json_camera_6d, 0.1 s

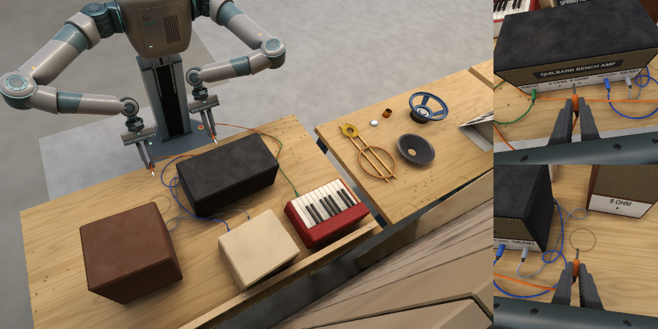R -412 5 1216, 18 89 42, -90 32 -28, 13. L -158 -140 1296, 22 88 43, -87 37 -31, 13. Base. Camera 1168, 8 -54 -84
{"right": {"position": [-0.412, 0.005, 1.216], "rotation": [0.385, 0.330, -0.862, -0.904, 0.321, -0.281], "gripper": 0.013}, "left": {"position": [-0.158, -0.140, 1.296], "rotation": [0.434, 0.309, -0.847, -0.874, 0.371, -0.313], "gripper": 0.013}, "base": [0.000, 0.000, 0.000]}

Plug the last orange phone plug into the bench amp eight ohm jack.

{"right": {"position": [-0.426, 0.025, 1.212], "rotation": [0.379, 0.333, -0.863, -0.907, 0.316, -0.277], "gripper": 0.000}, "left": {"position": [-0.171, -0.100, 1.335], "rotation": [0.434, 0.307, -0.847, -0.875, 0.368, -0.314], "gripper": 0.000}, "base": [0.000, 0.000, 0.000]}
